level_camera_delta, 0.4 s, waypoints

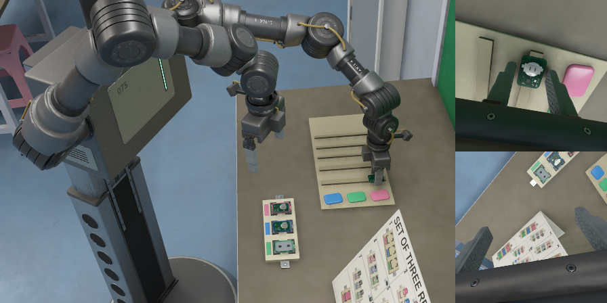R -15 928 995, 0 100 0, 52 0 85, 110. L 298 1322 1268, 0 100 0, 3 0 -100, 40. Camera 1349, -7 68 73, 99 11 0

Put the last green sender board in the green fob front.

R500500499 L500500499500500500489
